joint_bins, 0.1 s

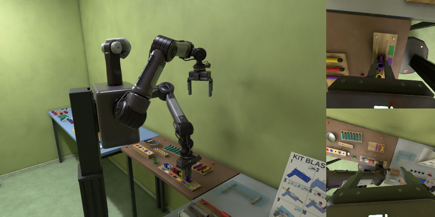R joints 148 -6 -131 71 -72 69 120, 503 -1 487, 0 0 -100, 57 -82 0, 110. L joints 92 -6 -126 88 -54 2 -69, 389 -57 36, 2 0 -100, -96 -28 -1, 19. Torso joints 730. Base. Camera -94 -1100 741, 32 91 -26, 94 -34 -5

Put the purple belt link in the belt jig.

128 128 128 128 128 128 128 255 128 128 128 128 128 128 129 25 128 128 128 128
